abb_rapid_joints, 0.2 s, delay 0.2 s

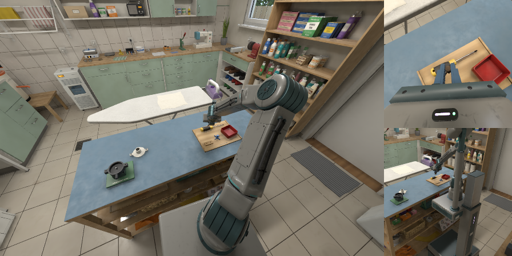R joints 56 38 46 115 -99 24 -94, 611 -205 113, 55 -22 -80, -35 -94 1, 13. Torso joints 552. Base. Head -18 44. Camera 2 125 708, 68 -22 -70, -30 -95 0
MoveAbsJ [55.8,38.2,45.8,114.8,-99.1,23.9,-94.4], vmax, fine, tool0;
g_MoveTo 12.6;
Set_torso [552.4];
Set_base [0.0,0.0,0.0];
Set_head [-17.6,44.1];

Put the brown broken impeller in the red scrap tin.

MoveAbsJ [64.8,40.4,43.8,116.2,-115.0,24.0,-79.8], vmax, fine, tool0;
g_MoveTo 0.0;
Set_base [0.1,0.1,0.0];
